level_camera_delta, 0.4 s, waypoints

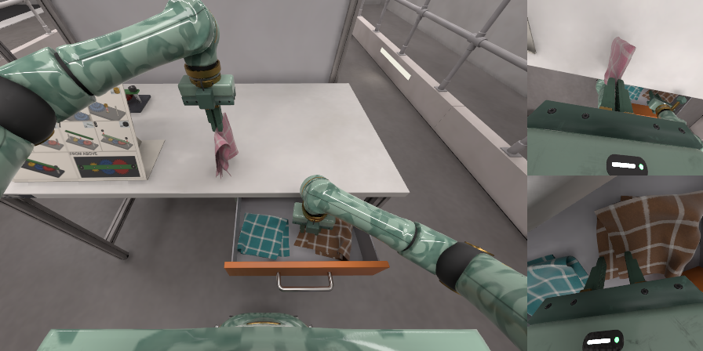R 147 593 244, 8 100 -2, 97 -8 -21, 34. L -120 315 409, 1 100 0, 100 -1 0, 4. Base. Head 0 52. Camera 1347, 0 79 62, 100 0 0

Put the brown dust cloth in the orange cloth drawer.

R499509500500500500500 L500500500500500500496 B500500500
